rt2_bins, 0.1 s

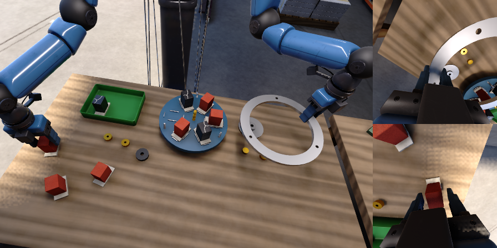R 509 -456 54, 0 0 -100, 10 -99 0, 60. L 478 436 176, 0 0 -100, 33 -94 0, 29. Base. Camera 838 -37 673, -54 9 -83, 4 100 8

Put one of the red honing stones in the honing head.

0 128 128 128 128 128 128 181 128 128 128 128 128 128 207 128 128 128
